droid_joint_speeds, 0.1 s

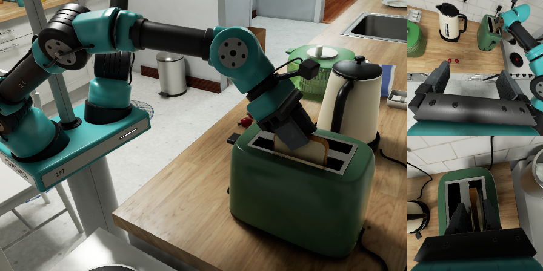R joints -22 57 49 -37 41 27, 903 -22 230, 68 11 -73, 16 -99 0, 34. L joints -40 -22 133 -64 42 -110, 387 205 436, 84 -11 -53, -4 -99 13, 94. Camera 1140 -538 596, -57 62 -55, 76 65 -6

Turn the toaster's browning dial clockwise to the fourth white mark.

[0.00, 0.00, 0.00, 0.00, 0.00, 0.00, 0.64, 0.00, 0.00, 0.00, 0.00, 0.00, 0.00, 0.00]
